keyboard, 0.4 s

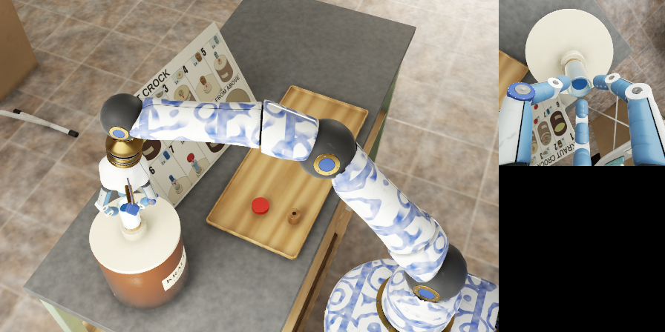R -257 899 597, -19 98 1, -95 -18 24, 34, tips 0 -25 146, 22 12 147, -21 12 147. Base. Camera 2068, -1 80 60, 100 2 0

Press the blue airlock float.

> d2 f11 s15
